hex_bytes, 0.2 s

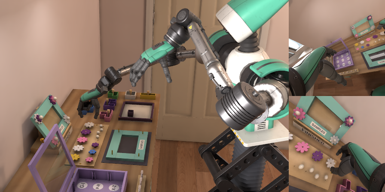R -231 750 1442, -3 100 -1, -100 -3 9, 30, tips 15 16 124, 15 78 125, 6 43 75, -10 41 66, -21 39 60. L 33 429 1082, 0 100 0, 99 0 15, 96, tips 15 12 123, 21 -106 124, 4 -106 125, -13 -107 122, -28 -104 102. Camera 1617, 1 41 91, 100 -2 0

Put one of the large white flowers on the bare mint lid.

7EB801816800800800AEA800800800800800800800800800800800800800800800800800800800800800000800800800800800800800800800800800800800800800
